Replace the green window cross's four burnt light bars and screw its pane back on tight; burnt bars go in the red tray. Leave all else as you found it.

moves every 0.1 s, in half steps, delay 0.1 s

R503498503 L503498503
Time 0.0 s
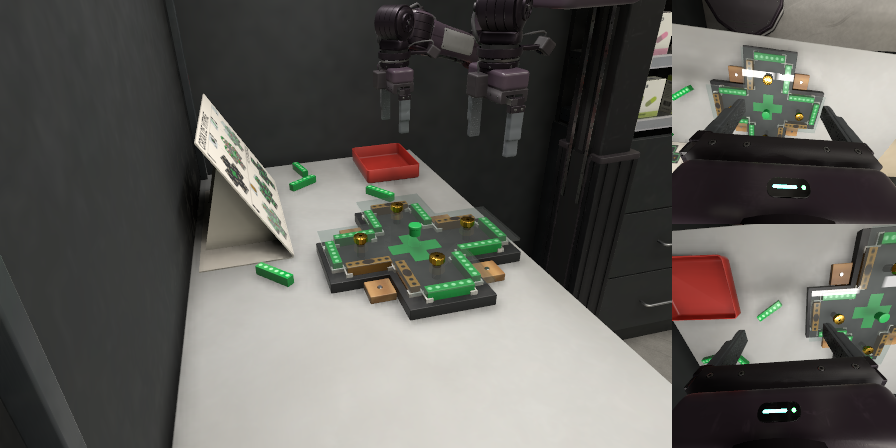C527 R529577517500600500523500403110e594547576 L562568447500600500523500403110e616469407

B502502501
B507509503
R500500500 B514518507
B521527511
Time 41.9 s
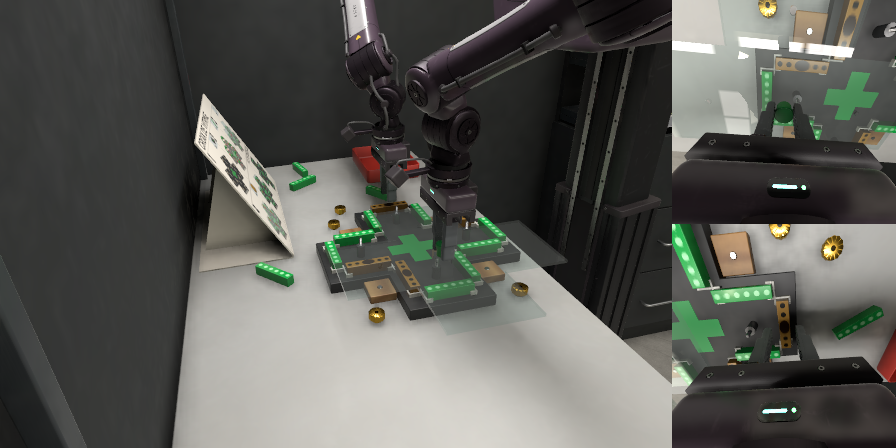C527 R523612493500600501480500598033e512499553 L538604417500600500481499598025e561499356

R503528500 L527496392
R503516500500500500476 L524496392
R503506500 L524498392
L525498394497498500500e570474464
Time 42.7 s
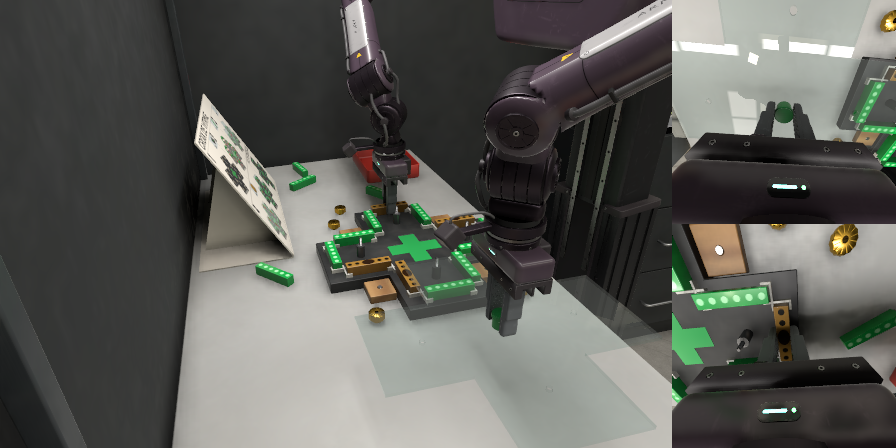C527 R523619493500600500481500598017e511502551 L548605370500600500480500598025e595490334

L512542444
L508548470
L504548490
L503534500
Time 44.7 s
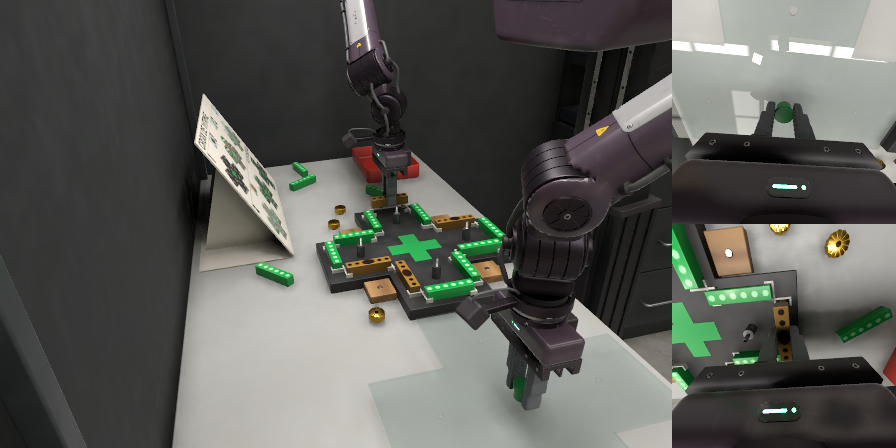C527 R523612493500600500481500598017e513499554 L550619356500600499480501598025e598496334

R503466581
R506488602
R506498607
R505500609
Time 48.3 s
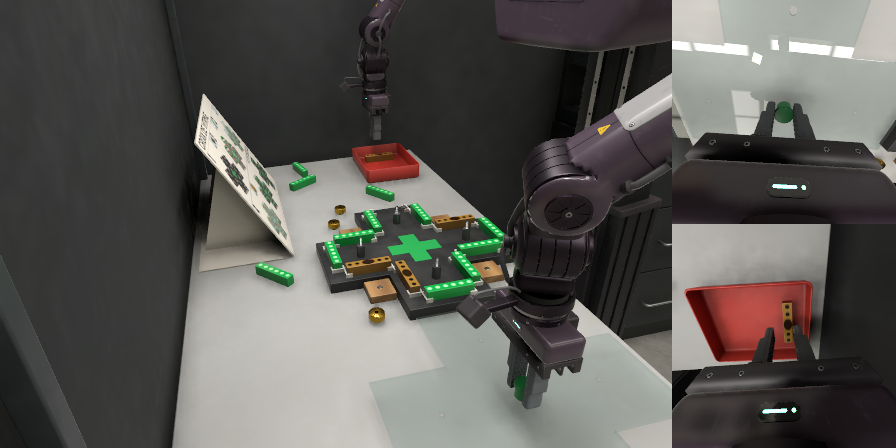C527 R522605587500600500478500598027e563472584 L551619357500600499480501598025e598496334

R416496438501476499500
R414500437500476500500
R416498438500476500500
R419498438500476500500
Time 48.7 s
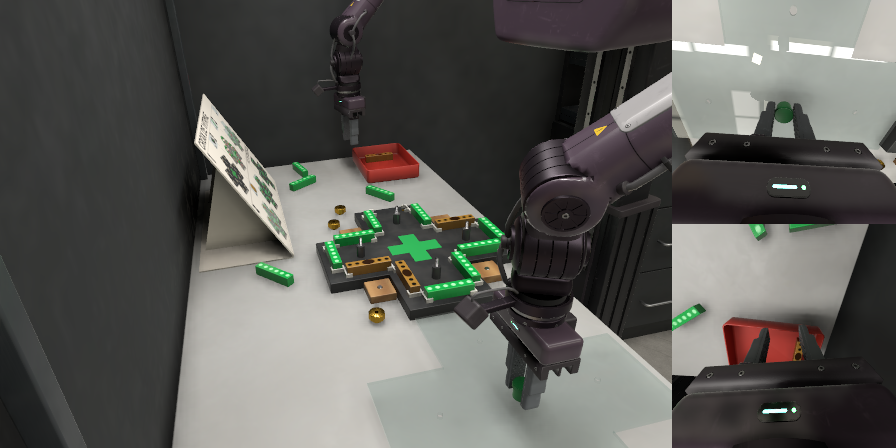C527 R502604574500600500461500592042e554477583 L550619357500600499480501598025e598496334

R417498437500476500500
R417498437500476500500
R416498438500476500500
R416498438500476500500
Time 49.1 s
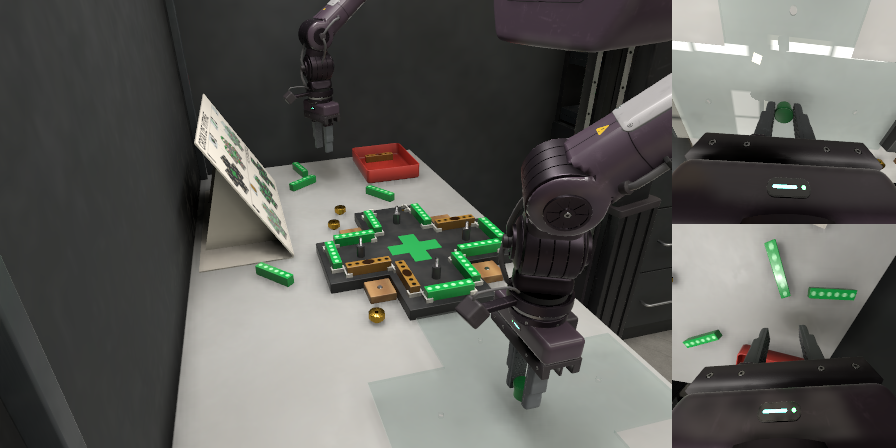C527 R484604561501600500445500583042e540486579 L550619357500600499480501598025e598496334

R420504439501476501500e429534453
R433526448500480503500
R450546463499486501500
R479556484500492500500
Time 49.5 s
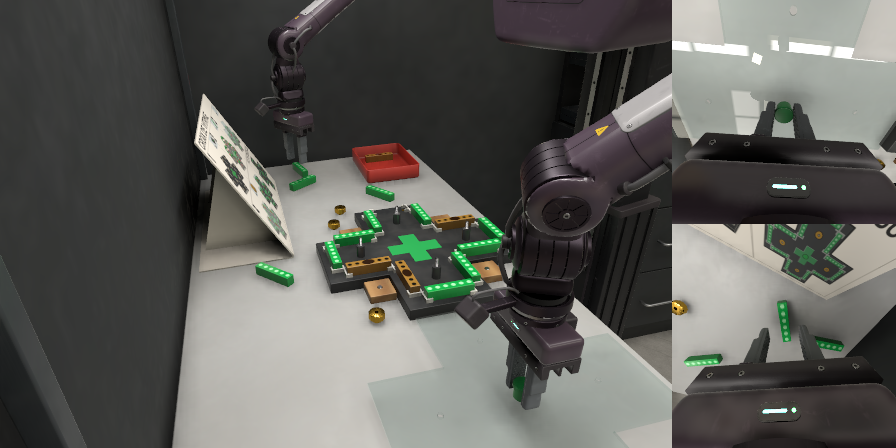C527 R467608549500600500432500573042e526493569 L550619356500600499480501598025e598496334

R496550496
R504530501
R504510501
hold
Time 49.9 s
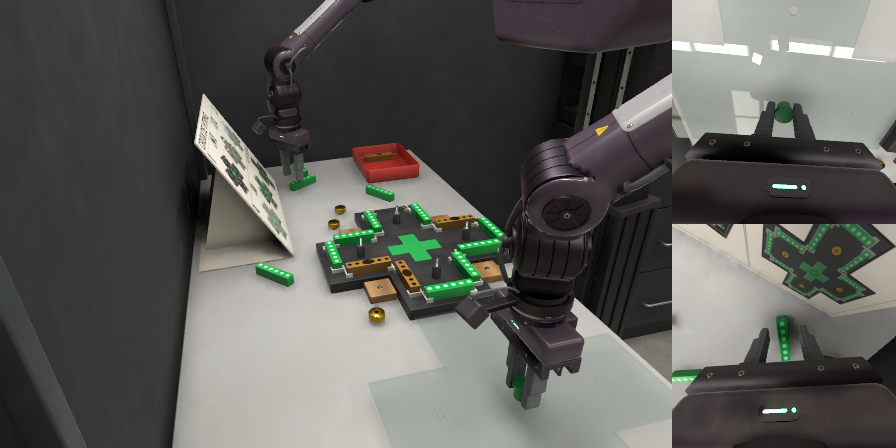C527 R465617547500600500430500572042e521499563 L550619357500600499480501598025e599496334

hold
R512496508
R522496517
R528498523
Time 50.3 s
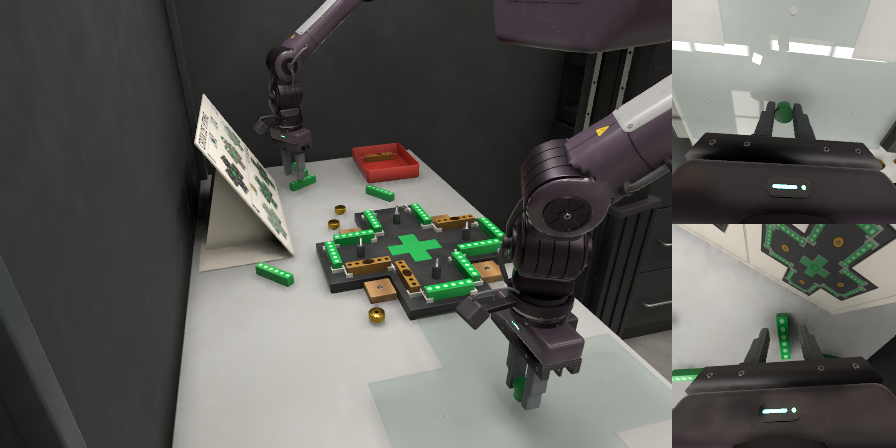C527 R466617549500600500430500572042e521499564 L550619356500600499480501598025e598496334

R527498518
R516498512
hold
hold
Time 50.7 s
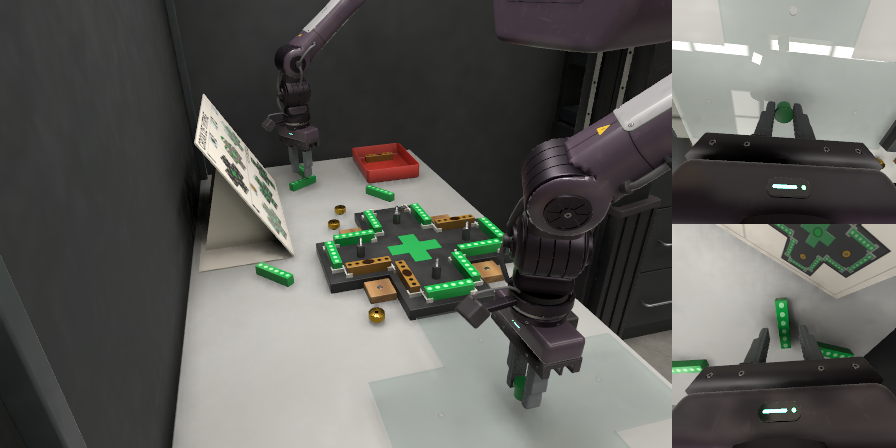C527 R470617552500600500430500572042e525497567 L551619357500600499480501598025e599496334

hold
R503512500
R503528500
R504536498
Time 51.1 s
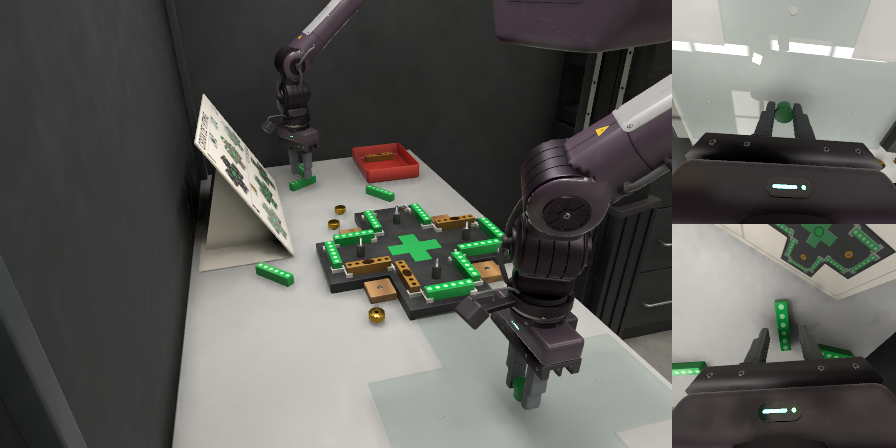C527 R470619552500600500430500572042e524498567 L550619356500600499480501598025e598496334

R501532499
R501518499
hold
hold
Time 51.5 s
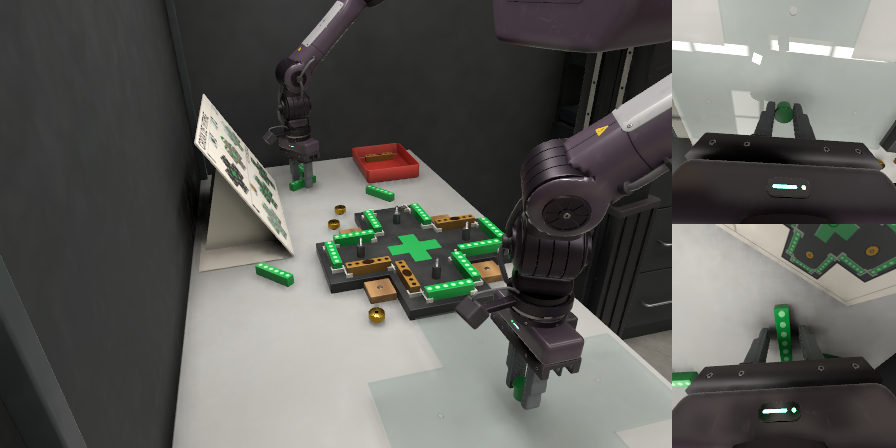C527 R470625551500600500430500572042e522502564 L550619356500600499480501598025e598496334

R504498501500498500467
hold
R501498501
hold
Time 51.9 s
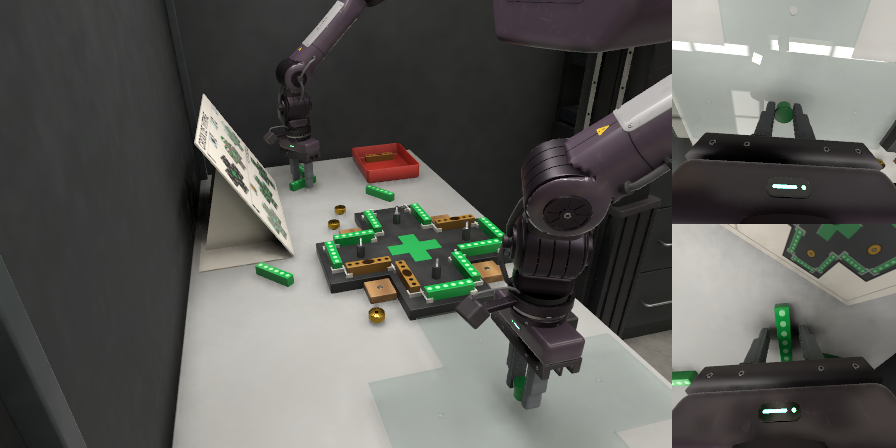C527 R470625551500600500430500571038e522502564 L551619357500600499480501598025e598496334

hold
hold
hold
hold
R503470500
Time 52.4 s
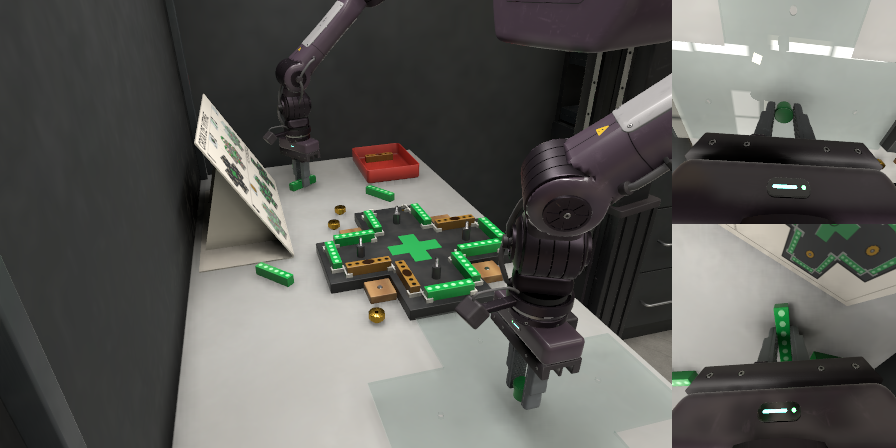C527 R470625552500600500430500571017e522502564 L550619356500600499480501598025e598496334

R503442500
R504424498500502500500
R509418492
R528430472500508500500
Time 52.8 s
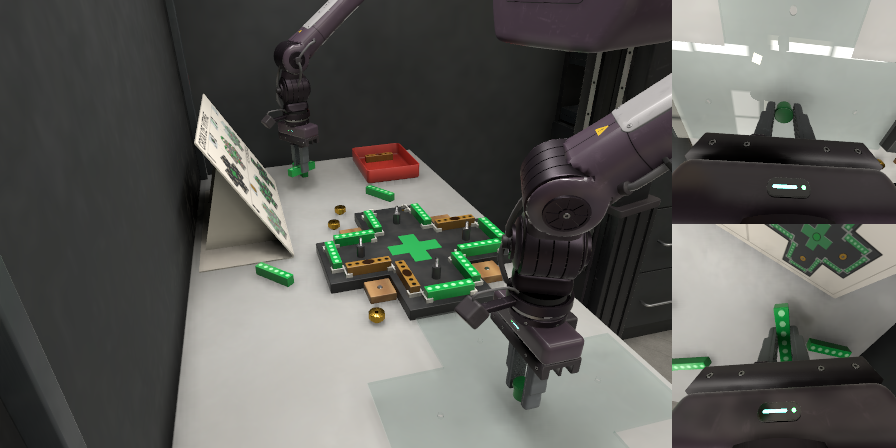C527 R471612551500600500430500572017e525496568 L550619357500600499480501598025e598496334

R550454448500516500500
R566476430500520500500
R575492422500522500500
R576498418500524500500
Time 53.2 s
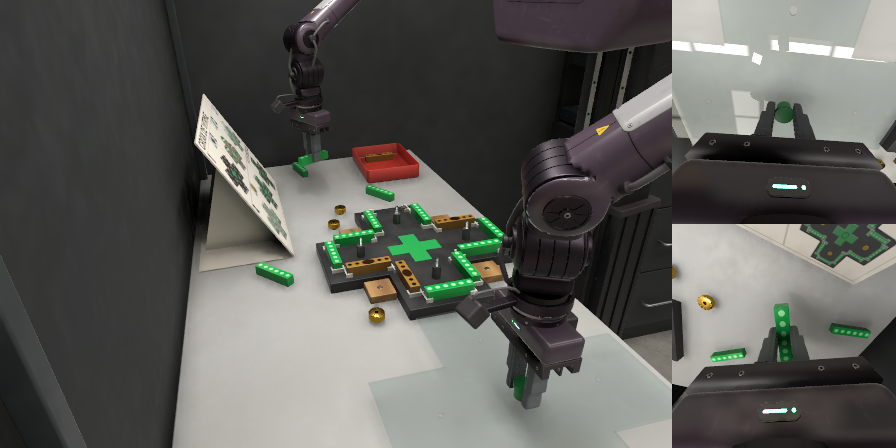C527 R482604539500600500439499579017e531491573 L551619357500600499480501598025e598496334

R576500418499522499500
R576500421499522499500
R576500421500524500500
R576498418500524500500
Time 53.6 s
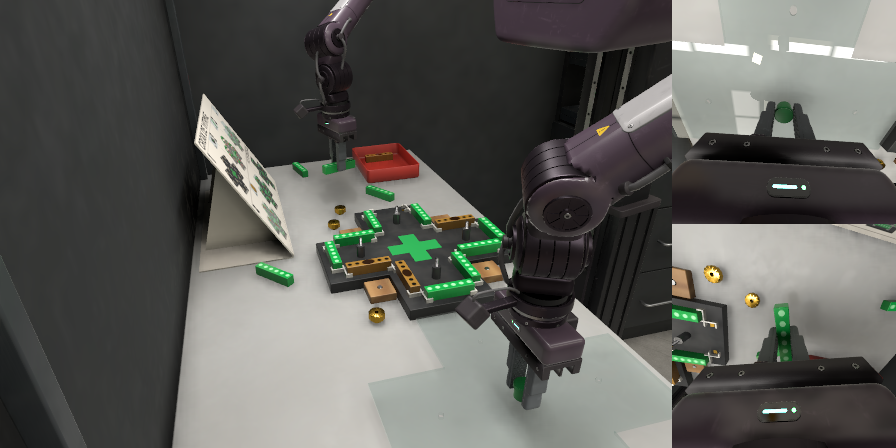C527 R498604521500600500454500589017e532492573 L550619356500600499480501598025e598496334

R576498421499522499500e469520472
R576500421499522499500
R572502422500524500500
R567518431500522500500
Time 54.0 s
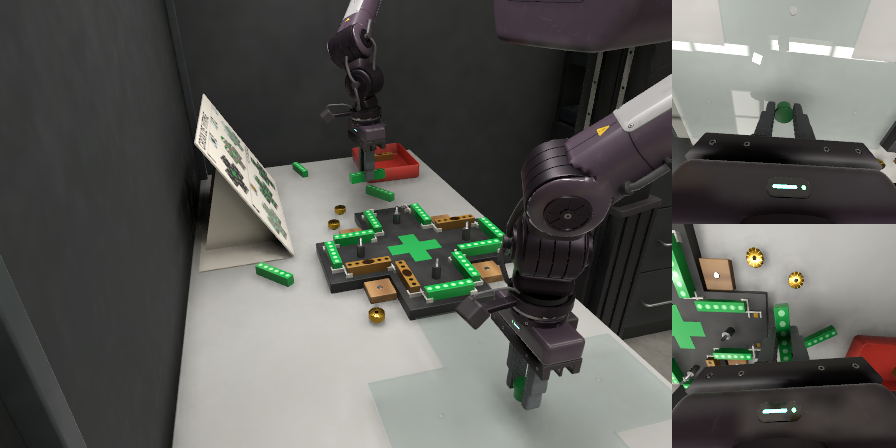C527 R514604503500600500470500596017e526496568 L551619356500600499480501598025e598496334

R555534445500516500500
R532546470500508500500
R511550491
R501536501
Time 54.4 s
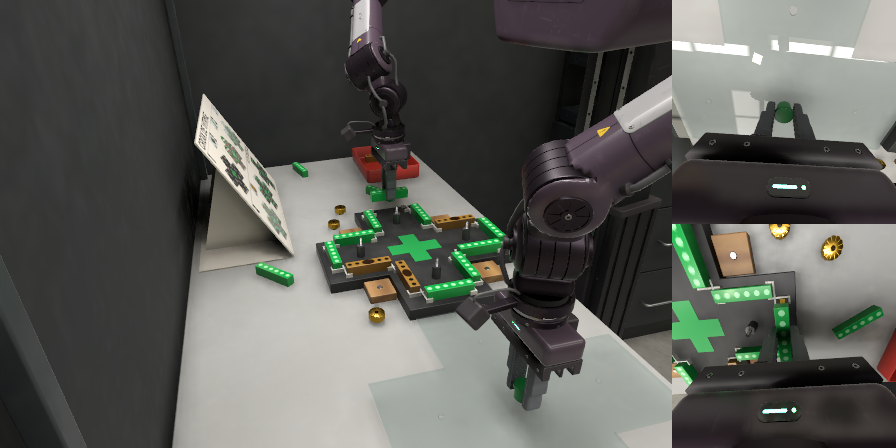C527 R523612493500600501480500598017e520506560 L551619356500600499480501598025e598496334

R502518504
hold
hold
hold
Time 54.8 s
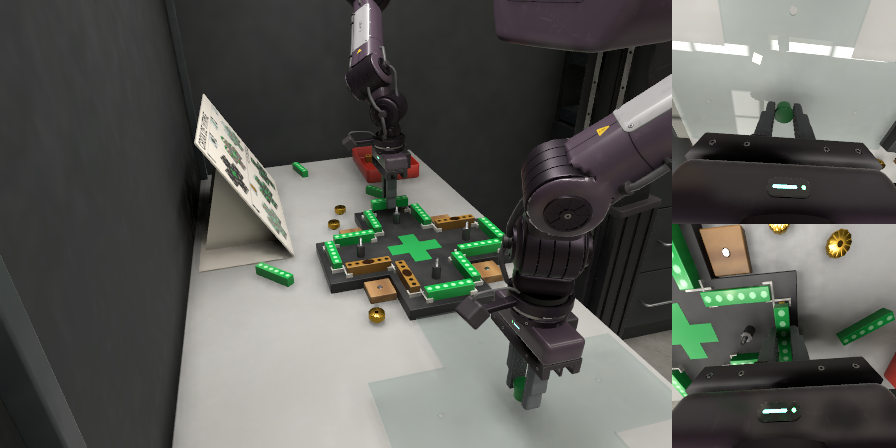C527 R523616493500600500480500598017e520508558 L551619356500600499480501598025e598496334

hold
R500500503500502500500
R499500504
hold
hold
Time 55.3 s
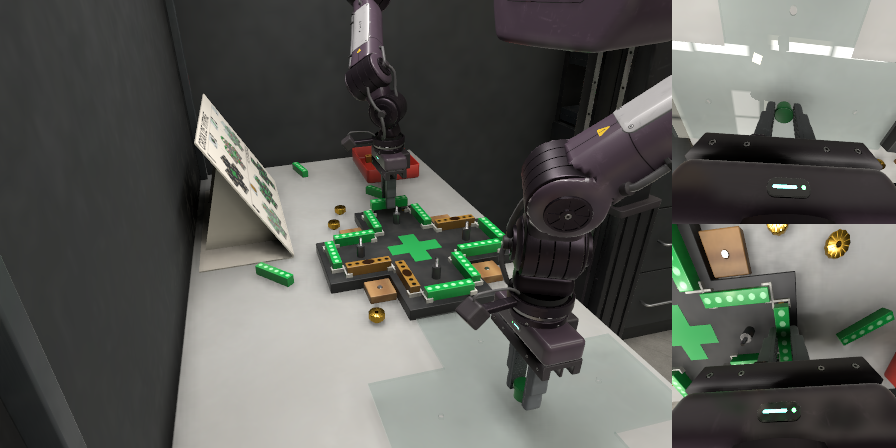C527 R523616493500600500481500598017e520508559 L551619356500600499480501598025e598496334

hold
R501506501500498500500
R501512501
R501516501
R501516501
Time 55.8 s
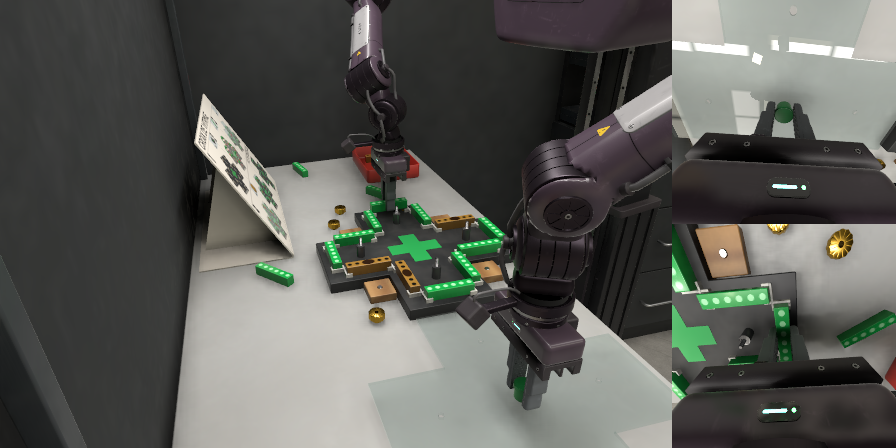C527 R523618493500600500480500598017e520509558 L551619356500600499480501598025e598496334

R501510501
hold
R501502501
hold
R501500501
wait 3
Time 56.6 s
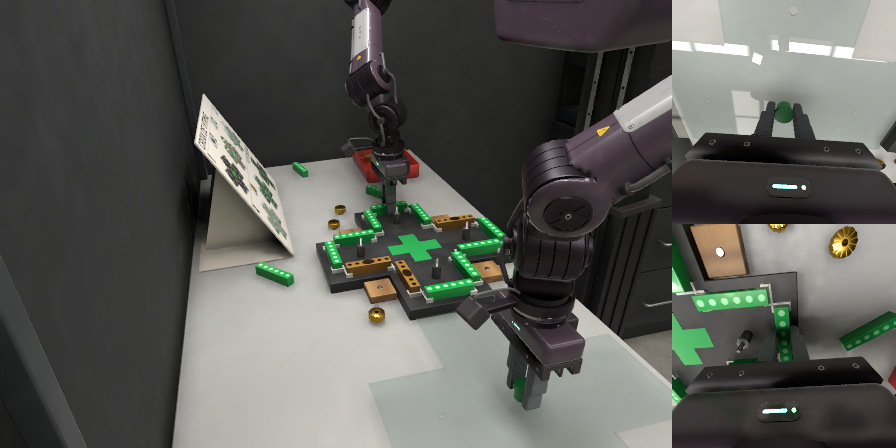C527 R523619493500600500480500598017e519510558 L551619356500600499480501598025e598496334

hold
hold
hold
hold
R501500501500500500517
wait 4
R503482503
